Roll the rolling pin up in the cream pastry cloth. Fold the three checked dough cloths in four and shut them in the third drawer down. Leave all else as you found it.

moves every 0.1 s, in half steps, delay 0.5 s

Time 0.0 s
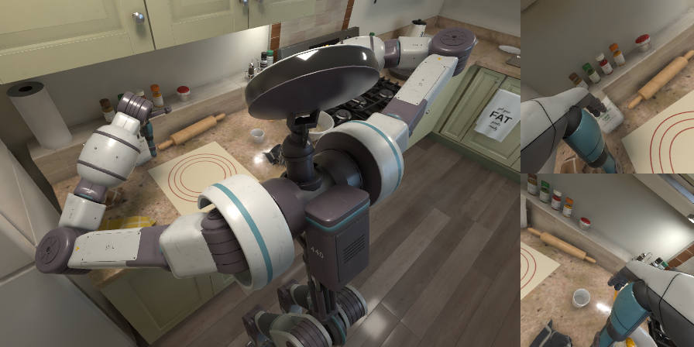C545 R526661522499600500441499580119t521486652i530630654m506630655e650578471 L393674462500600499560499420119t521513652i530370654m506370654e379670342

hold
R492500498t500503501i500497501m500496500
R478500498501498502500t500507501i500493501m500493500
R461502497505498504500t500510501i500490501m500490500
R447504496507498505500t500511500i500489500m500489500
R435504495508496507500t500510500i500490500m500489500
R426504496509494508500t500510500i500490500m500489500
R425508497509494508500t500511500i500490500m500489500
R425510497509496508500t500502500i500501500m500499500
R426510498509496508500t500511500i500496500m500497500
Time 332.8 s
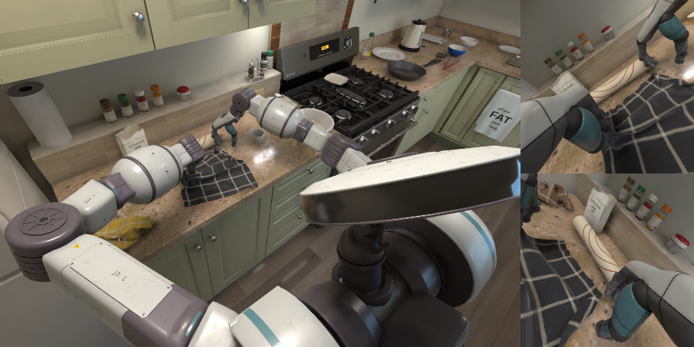C545 R465702506512599495407513535053t521521653i530594654m506594654e581660444 L434701445500600501560501420000t519452654i530441654m505439653e402620321

R517496461502526503500
R518500458502526503500
R517500453502526503500
R519500452501526502500
R519500452501524502500
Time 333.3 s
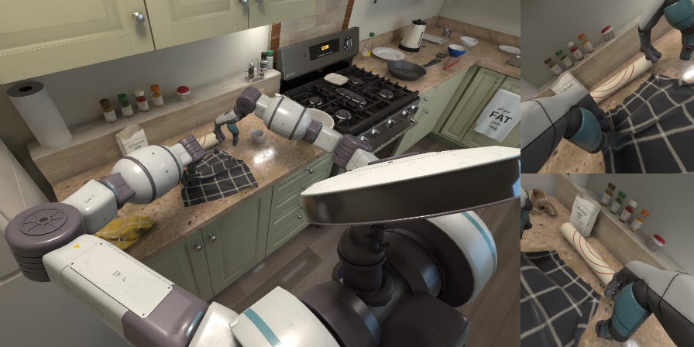C545 R468695499505600498416505555053t521521653i530594654m506594654e593662444 L434701445500600501560501420000t519452654i530441654m505439653e402620321

R519502457501522502500
R514500464501516502500
R510500473500512500500
R506500485
hold
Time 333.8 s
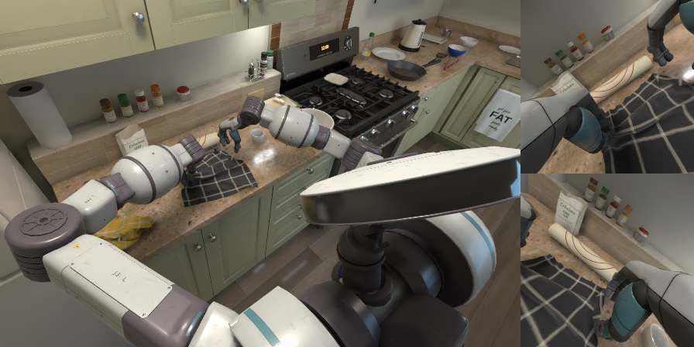C545 R472694489501600499430502571053t521521653i530594654m506594654e600665443 L434701445500600501560501420000t519452654i530441654m505439653e402620321

hold
hold
R500506500t500502500i500499500m500499500
R499514498t500503500
R499524498t500509499i500495500m500497500e505504497
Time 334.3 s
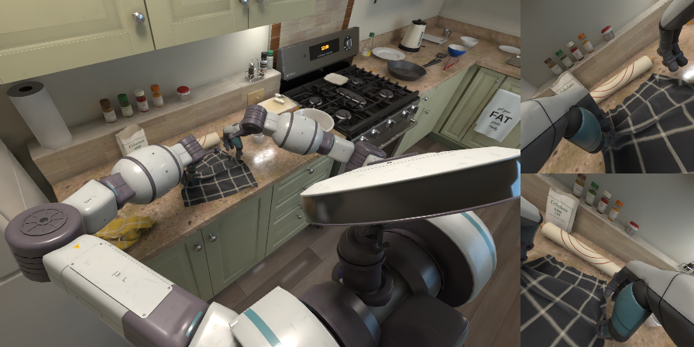C545 R476694480499600500440500580053t521521653i530594654m506594654e604667442 L434701445500600501560501420000t519452654i530441654m505439653e402620321

R501528497t500501500i500499500m500499500
R501534497503500501500
R501540497
R501540497
R501536497
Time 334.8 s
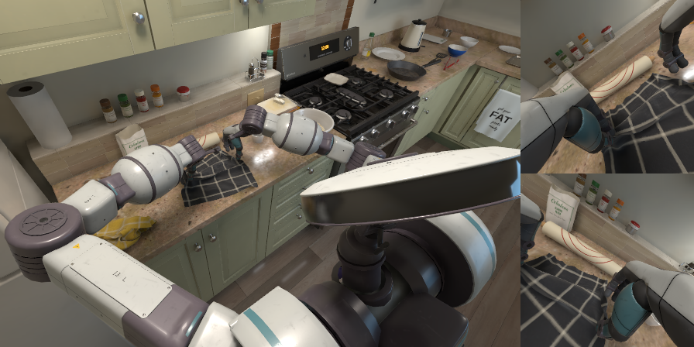C545 R476696480500600499440500580051t522523653i530594654m506594654e604668442 L434701445500600501560501420000t519452654i530441654m505439653e402620321

R500536496
R501532497
R501524497
R501518497
hold
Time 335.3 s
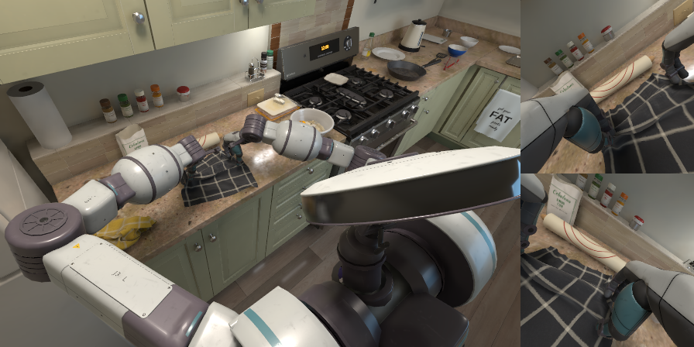C545 R476705480500600500440499580048t521524653i530593654m506593654e606672440 L434701445500600501560501420000t519452654i530441654m505439653e402620321

hold
hold
hold
R501502502
R501504502
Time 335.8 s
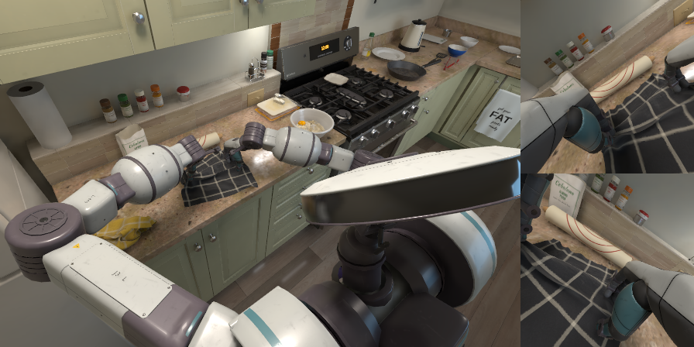C545 R476712479500600500440499580048t521524653i530593654m506593654e606674439 L434701445500600501560501420000t519452654i530441654m505439653e402620321

R500508500
R500508500
R500510500
R500510500
R500510500
R500512500
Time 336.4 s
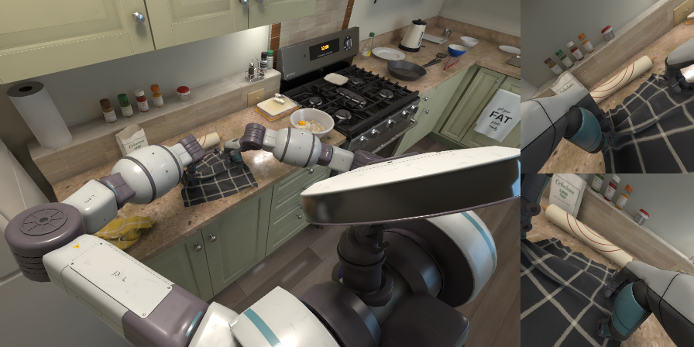C545 R476713479500600501440499580048t521524653i530593654m506593654e606675439 L434701445500600501560501420000t519452654i530441654m505439653e402620321

hold
hold
Rt500499500
R500510500
R500510500500500500500
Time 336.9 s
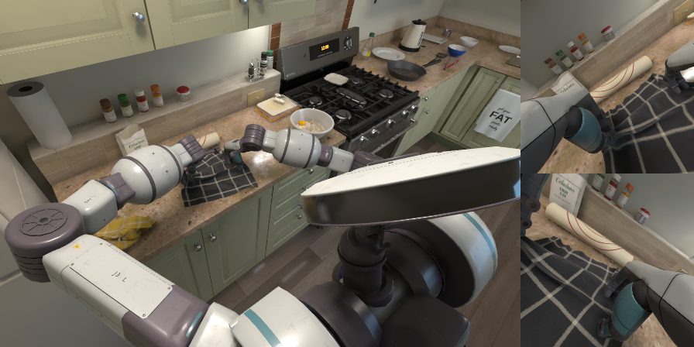C545 R476714479500600500440500580048t521524653i530593654m506593654e606675438 L434701445500600501560501420000t519452654i530441654m505439653e402620321

hold
hold
R500508500i500499501m500500501
Rt501499500
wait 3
R500510500500500500500i500501500
hold
R500510500500500500500
Rt501500501
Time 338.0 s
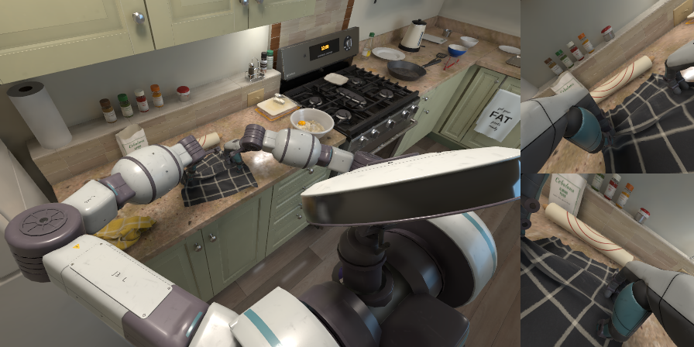C545 R476714479499600501440499580048t521523653i530592655m506592655e606675438 L434701445500600501560501420000t519452654i530441654m505439653e402620321

Rm500500499
R500512500i500501500
hold
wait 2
R500510500500500500500
hold
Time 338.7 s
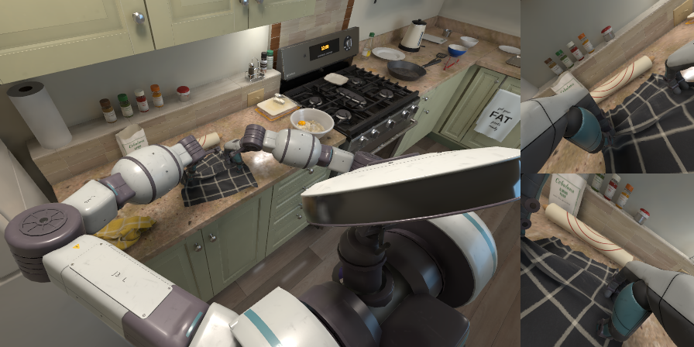C545 R476714479499600500440499580048t521523653i530592655m506592654e606675438 L434701445500600501560501420000t519452654i530441654m505439653e402620321

R500510500500500500500
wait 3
Rt500499500
Ri500500499
hold
hold
R500510500t500504500i500497501m500497501
Rt500505500m500496501
Ri500497501
R500512500t500505500i500494500m500495500
Rt500505500i500494500m500494500
Ri500493500
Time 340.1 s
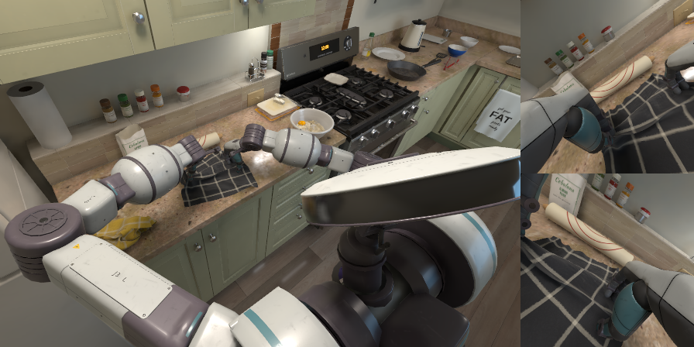C545 R476714479500600500440500580048t521524653i530592654m506592654e606675438 L434701445500600501560501420000t519452654i530441654m505439653e402620321

Rt500506500i500494500m500495500
R500510500t500506500i500493500m500494500
Rt500506500i500493500
Rt501506500i500493500m500494500
Rt501506500i500493500m500494500
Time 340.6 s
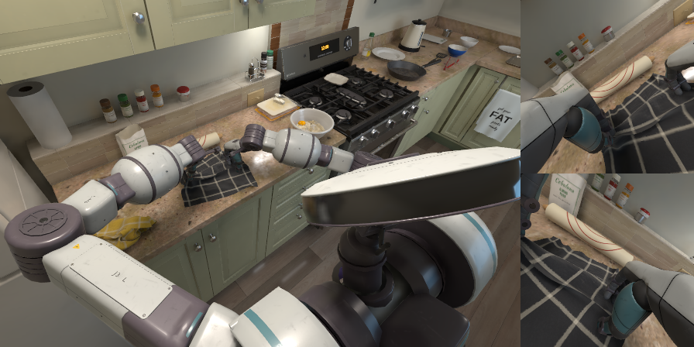C545 R476714479499600500440500580038t521528654i530587655m506586655e606675438 L434701445500600501560501420000t519452654i530441654m505439653e402620321

Rt501507500i500493500m500494500
Rt500507499i500493499m500494499
Rt500507499i500492499m500494499
Rt500507500i500493500m500495500
R499512503t500506500i500495500m500496500
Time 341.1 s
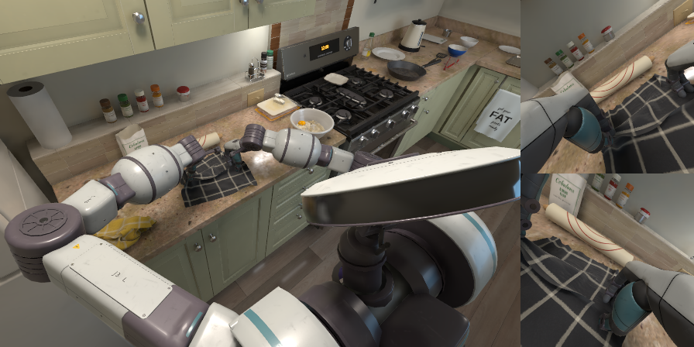C545 R476714479499600500440500580021t521535654i530576655m506577655e606675438 L434701445500600501560501420000t519452654i530441654m505439653e402620321

Rt500506499i500494499m500496500
R501512502t500508499i500495499m500495500
Rt501506499m500495500
Rt501503499m500495500
Rt502517495i499489496m500495498
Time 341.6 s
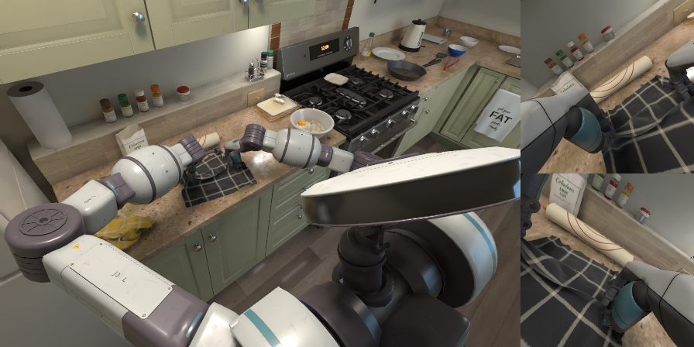C545 R476714479499600500440500580004t521542654i530566655m506568654e606675438 L434701445500600501560501420000t519452654i530441654m505439653e402620321

R500510500t503530489i499481492m501492495
R500510500t505540483i498474488m501489493
hold
hold
R501512502
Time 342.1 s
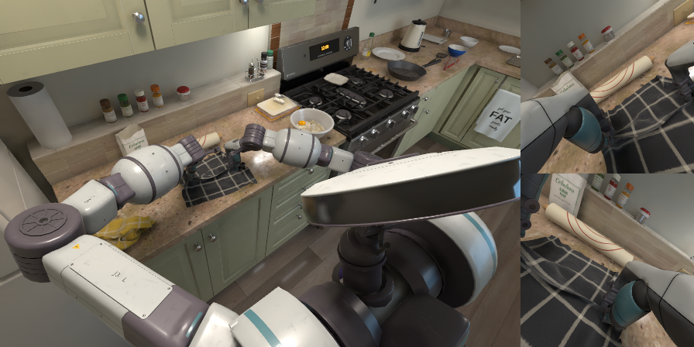C545 R476714479499600500440500580000t521543654i530563655m506562655e606675438 L434701445500600501560501420000t519452654i530441654m505439653e402620321

hold
R501510502
hold
R501512502
hold
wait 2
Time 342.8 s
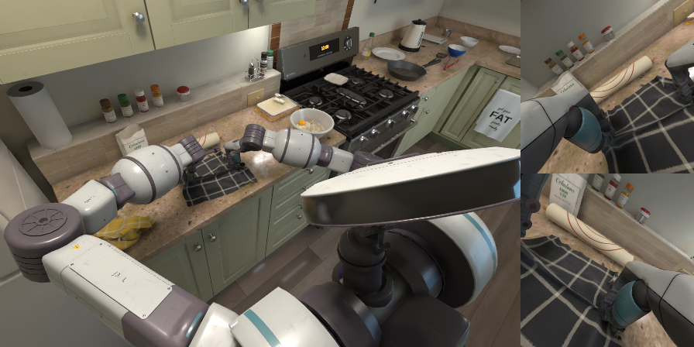C545 R476714479499600500440500580000t520546654i531561655m506562654e606675438 L434701445500600501560501420000t519452654i530441654m505439653e402620321

hold
hold
R501510502
hold
hold
R501512502
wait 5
R501500502
R501498502
R501490502
R501480502
R501468502502500499500
R500466500
R500468500
R501470502
R501470502
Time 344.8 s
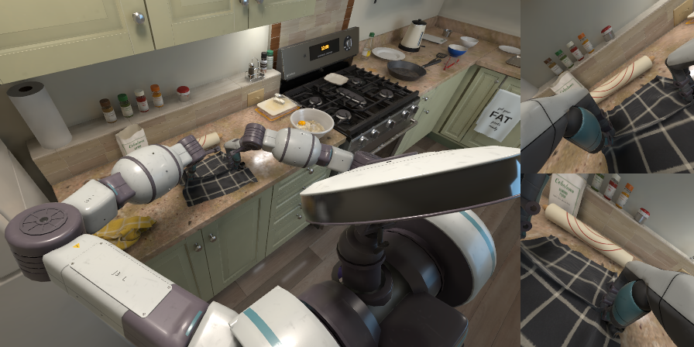C545 R476713479500600500440500580000t520546654i531561655m506562654e606675438 L434701445500600501560501420000t519452654i530441654m505439653e402620321

R501472502499500498500
R502478499
R500484500
hold
R500498500
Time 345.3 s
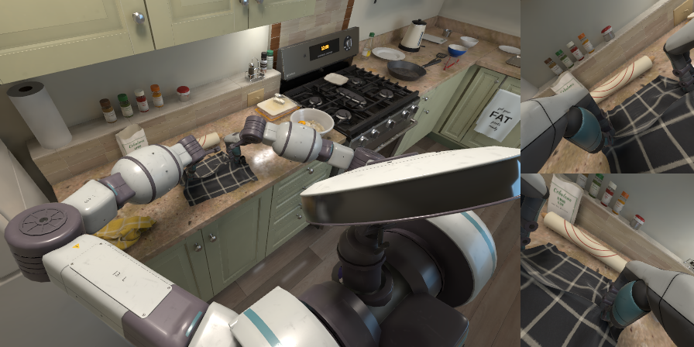C545 R476703480500600501440500580000t520546654i531561655m506562654e605672440 L434701445500600501560501420000t519452654i530441654m505439653e402620321

hold
hold
R501494502 L498492501
R499486503 L498484501
R499474503e499484507 L497474502
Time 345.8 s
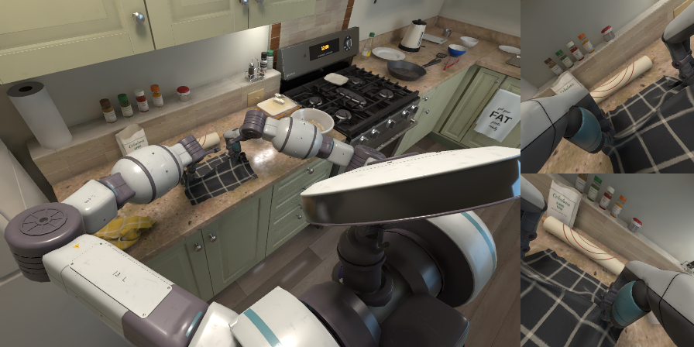C545 R476700479501600500440500580000t520546654i531561655m506562654e604670441 L434701445500600501560501420000t519452654i530441654m505439653e402620321

R499468503e498480508 L497470502
R498460505 L494462501
R498458505 L494456501
R498456505 L494458501
R498456504 L495458503e502474499
R498456505 L493456504498500501500e503472501
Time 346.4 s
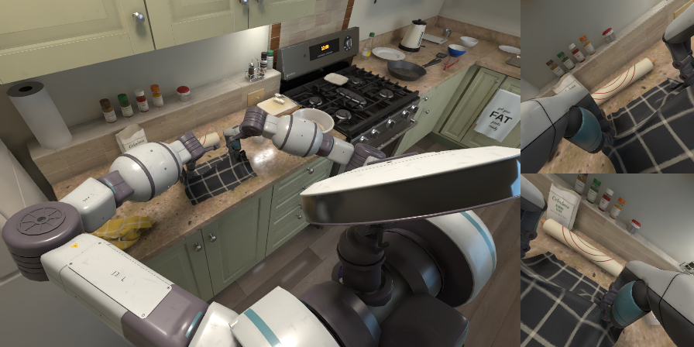C545 R476696480501600500440500580000t520546654i531561655m506562654e604669441 L433697445500600501560501420000t519452654i530441654m505439653e402618320

R498456505 L495454503e502472496
R498456505 L494456501
R496454505501500502500 L492454502
R498460504 L492460502
R498458505 L492458502
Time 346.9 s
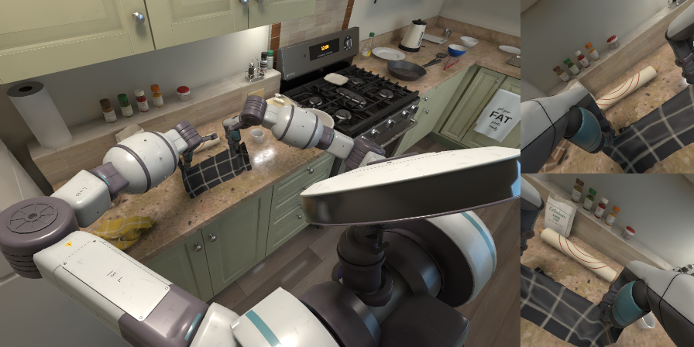C545 R476684481501600500440500580000t520546654i531561655m506562654e602663444 L431685446500600500560501420000t519452654i530441654m505439653e402612319

R499458507 L494460501
R501464506 L494464501e502476495
R502472503 L497472502
R502478503 L497480502
L497490499
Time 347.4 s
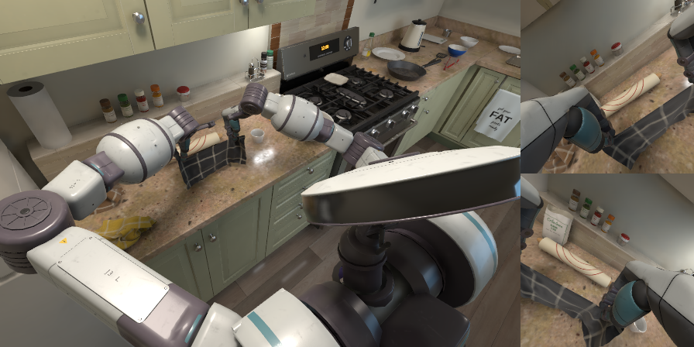C545 R475672482500600500440500580000t520546654i531561655m506562654e599658445 L430673447500600500560500420000t519452654i530441654m505439653e402607318

hold
hold
R501500502
hold
hold
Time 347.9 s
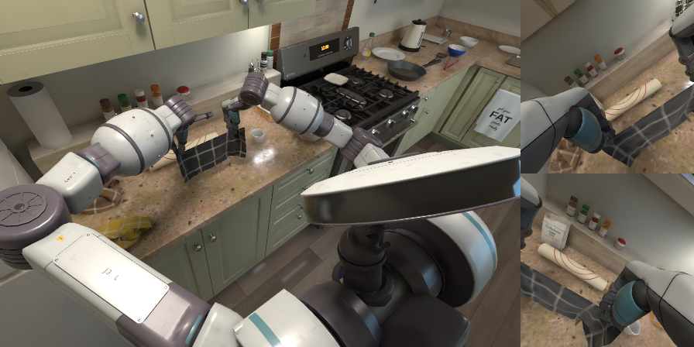C545 R475665483500600500440500580000t520546654i531561655m506562654e597655446 L429667447500600500560500420000t519452654i530441654m505439653e403603318

hold
R494502510 L492502509
R487502521501500502500e492494502 L484502521
R477502532502500503500 L477502532501500502500
R471504537504500502500 L474504540504500502500
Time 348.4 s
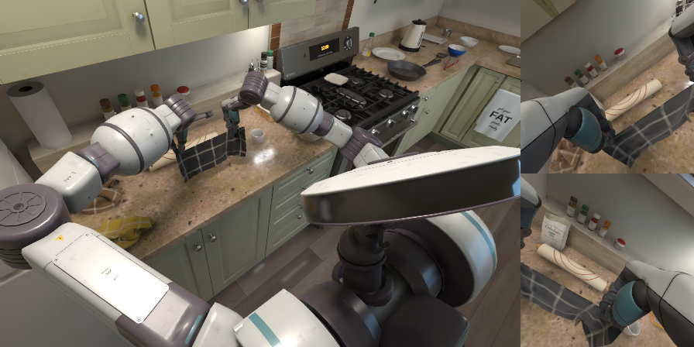C545 R475665483500600500440500580000t520546654i531561655m506562654e597655446 L429667447500600500560500420000t519452654i530441654m505439653e403603318

R471504537505500504500 L473504541505500504500
R473504534506500503500 L475506537505500504500e510502517
R479506523506500503500 L484506528505502504500
R486508515507500505500 L489506518507500505500
R497520506508500507500 L496520505508500507500
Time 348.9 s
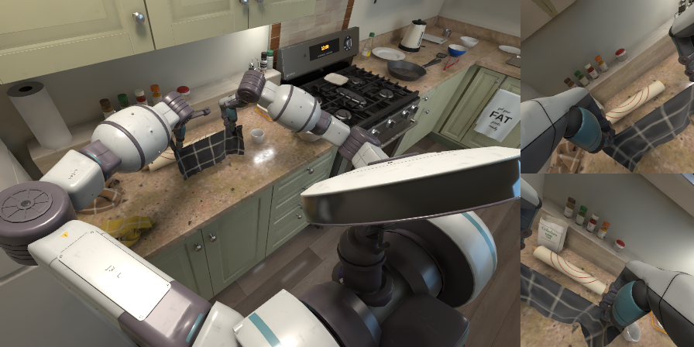C545 R471665488499600501440499580000t520546654i531561655m506562654e595654446 L426667452499600501560501420000t519452654i530441654m505439653e404604320

R503530498508500507500 L501532497508500507500
R507538492508500507500 L507538492510500506500
R509540488509500508500 L508538491511500507500
R512534481509498508500 L513534483509500508500
R518528476508500507500 L517528477508500507500e489508481
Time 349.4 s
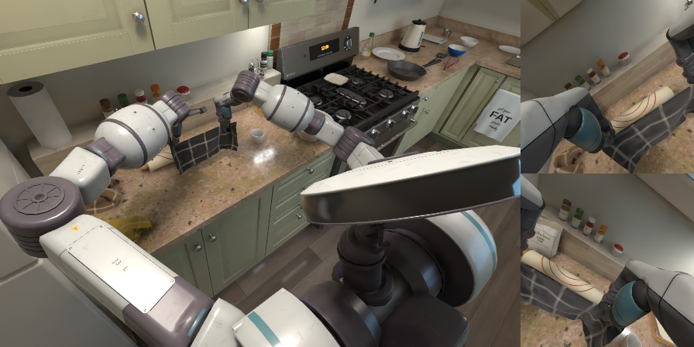C545 R466668494495600507440492580000t520546654i531561654m506562654e591656446 L421669459495600506560508420000t519452654i530441654m505439653e406606324

R522522469508500507500 L523520471508500507500
R526520465508500507500e548514491 L526518465507500505500
R528518464507500505500 L529520463507500505500
R529518463507500505500 L527518462507500505500
R527520462507500505500 L528522464507500505500
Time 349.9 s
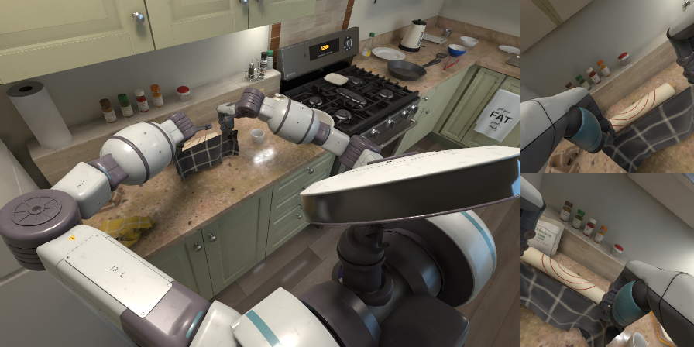C545 R468677491489598515441482579000t520546654i531561654m506562654e599663444 L423678456489598514559518421000t519452654i530441654m505439653e403611320

R528522464507500505500 L526522465508500507500e490514483
R524522466508500507500 L524524466508500507500e492512486
R524526470508500507500 L523526468507500508500
R523526471508500507500 L523526471508500507500
R521528472507500505500e539510483 L521528472508500507500
